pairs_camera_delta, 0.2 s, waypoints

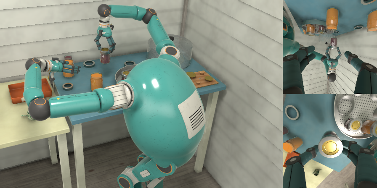R -215 -262 1885, -5 83 56, 88 30 -37, 54, tips 0 -35 145, 12 37 146, -12 36 146. L -365 -149 1693, 61 -7 79, -75 -39 54, 77, tips 0 48 146, 12 -47 147, -12 -46 146. Base. Camera 1058, 5 -83 -55

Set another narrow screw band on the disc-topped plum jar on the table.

R: position x=-18 y=+15 z=-48 rotation rx=+1.3 ry=-22.1 rz=-14.6 grip=-15 thumb thumb_x=+0 thumb_y=+35 thumb_z=-13 index index_x=+0 index_y=-29 index_z=-7 middle middle_x=+0 middle_y=-29 middle_z=-7 | L: position x=+39 y=-14 z=+50 rotation rx=+0.1 ry=-0.1 rz=-0.1 grip=+1 thumb thumb_x=+0 thumb_y=+0 thumb_z=-1 index index_x=+0 index_y=+0 index_z=+0 middle middle_x=+0 middle_y=+0 middle_z=+0 | base forward=+0 left=+0 turn_left=+0.0
